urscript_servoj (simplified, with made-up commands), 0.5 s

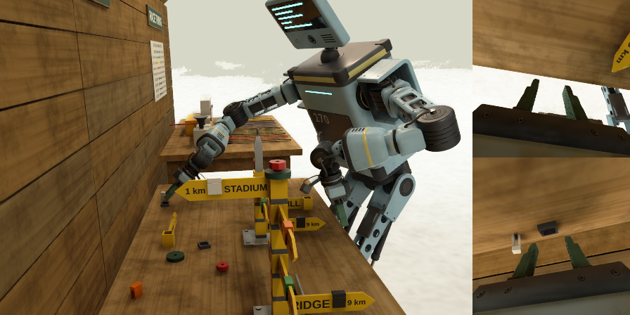R joints 91 39 -97 74 22 -49 91, 679 -339 48, 68 -23 -70, 34 94 1, 50. L joints 87 72 -86 123 77 -89 27, 325 365 112, -24 11 -96, -43 -90 0, 44. Torso joints 411. Base. Camera 1103 1367 610, -39 -89 -23, -91 41 -4
right: servoj([1.5808, 0.6844, -1.6869, 1.2916, 0.3853, -0.8612, 1.5915])
right: rq_move(139)
left: servoj([1.5189, 1.2629, -1.4975, 2.1480, 1.3356, -1.5528, 0.4660])
left: rq_move(153)
set_torso([0.411])
set_base([0.000, 0.000, 0.0000])

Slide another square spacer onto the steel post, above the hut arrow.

right: servoj([1.5539, 0.6115, -1.7165, 1.1335, 0.3762, -0.7664, 1.6107])
